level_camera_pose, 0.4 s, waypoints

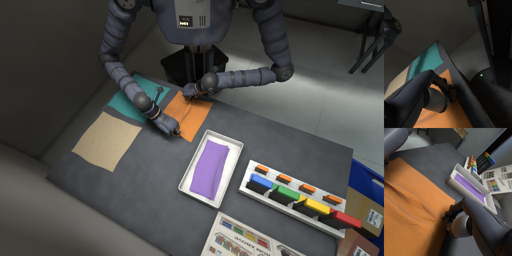R -147 874 465, 0 100 0, 89 1 -46, 0, tips 16 47 121, 24 56 125, 6 58 123, -10 43 56, -22 41 51. L -51 875 655, 0 100 0, 89 0 -46, 0, tips 16 -41 122, 24 -53 125, 7 -52 124, -10 -43 56, -22 -42 51. Base. Camera 891, -5 88 48, 100 6 0
R463719366500600500589501454000t500500500i500500500m500500500r500500500l500500500 L487719414500600500589500454000t500500500i500500500m500500500r500500500l500500500 B500500500

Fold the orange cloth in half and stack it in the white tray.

R462713365499600500589501454000t501511495i498492497m500496498 L487713413500600500589500454000t501487495i497511496m499509496l501500501
